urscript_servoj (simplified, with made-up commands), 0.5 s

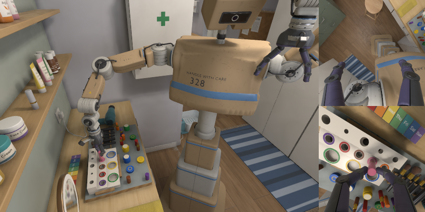R joints 78 58 -117 73 -53 4 -138, 357 -504 893, 0 0 -100, -41 -91 0, 15, tips 0 -16 146, 0 16 146. L joints -2 146 71 125 -74 77 -90, 169 226 1387, 0 0 -100, 0 -100 0, 126, tips 0 75 146, 0 -74 147. Torso joints 652. Base. Camera 844 52 1620, -78 -32 -54, -38 93 -1
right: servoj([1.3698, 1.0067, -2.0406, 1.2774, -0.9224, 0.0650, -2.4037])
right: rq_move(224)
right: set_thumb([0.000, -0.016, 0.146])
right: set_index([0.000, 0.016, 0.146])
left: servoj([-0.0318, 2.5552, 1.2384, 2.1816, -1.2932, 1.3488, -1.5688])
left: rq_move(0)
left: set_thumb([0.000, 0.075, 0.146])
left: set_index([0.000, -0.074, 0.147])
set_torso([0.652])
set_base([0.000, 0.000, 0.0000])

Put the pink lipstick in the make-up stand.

right: servoj([1.3299, 0.9813, -2.0431, 1.2334, -0.8868, 0.0763, -2.4105])
right: rq_move(195)
right: set_thumb([0.000, -0.025, 0.146])
right: set_index([0.000, 0.024, 0.146])
set_base([0.000, 0.000, 0.0002])
